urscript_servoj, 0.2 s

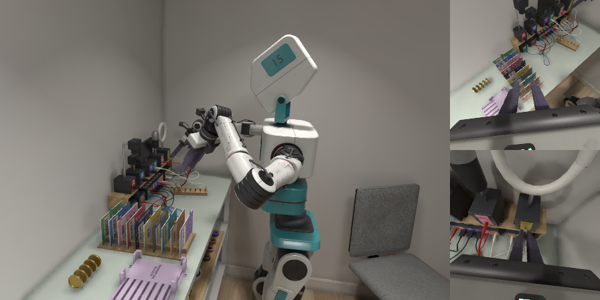R joints 70 59 -66 60 77 -53 2, 674 -529 157, 61 -3 -79, -5 -100 0, 9. L joints 98 72 -61 130 101 -84 27, 408 212 370, 47 -33 -82, -57 -82 0, 30. Torso joints 395. Base. Camera 162 1278 767, 10 -95 -29, -99 -12 5
servoj([1.2169, 1.0249, -1.1594, 1.0450, 1.3378, -0.9164, 0.0379]) # right
rq_move(237) # right
servoj([1.7152, 1.2649, -1.0659, 2.2765, 1.7610, -1.4724, 0.4717]) # left
rq_move(195) # left
set_torso([0.395])
set_base([0.000, 0.000, 0.0000])

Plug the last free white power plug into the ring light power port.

servoj([1.2202, 1.0147, -1.1544, 1.0232, 1.3450, -0.9106, 0.0181]) # right
rq_move(255) # right
servoj([1.7142, 1.2631, -1.0671, 2.2748, 1.7594, -1.4720, 0.4712]) # left
set_base([0.000, 0.000, -0.0002])
